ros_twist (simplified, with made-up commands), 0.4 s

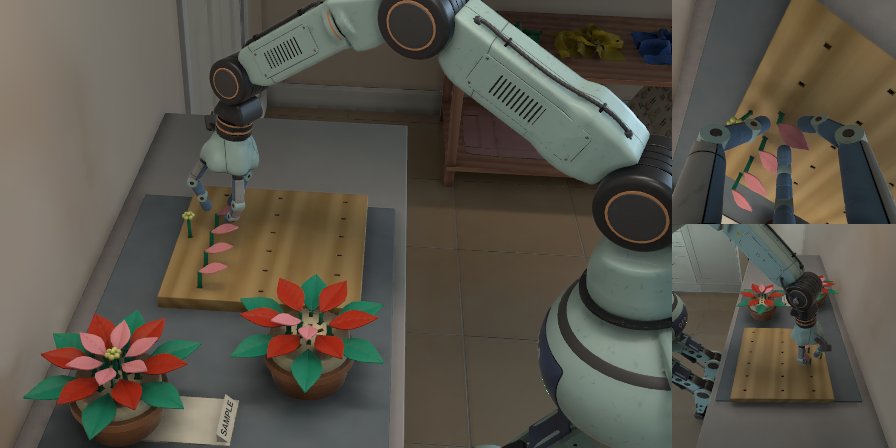R 586 -244 82, 16 0 -99, -99 -4 -16, 36, tips 0 -26 146, 22 13 146, -22 13 146. Base. Camera 318 1021 976, 5 -81 -59, -100 -7 2

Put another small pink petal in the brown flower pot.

twist: {linear: {x: 0.001, y: 0.001, z: -0.001}, angular: {x: 0.00, y: 0.00, z: 0.00}}
gripper: {position: 0.032}
thumb: {thumb_x: 0.000, thumb_y: 0.007, thumb_z: 0.003}
index: {index_x: -0.005, index_y: -0.002, index_z: 0.003}
middle: {middle_x: 0.005, middle_y: -0.002, middle_z: 0.003}
cmd_vel: {linear: {x: 0.000, y: 0.000}, angular: {z: 0.000}}
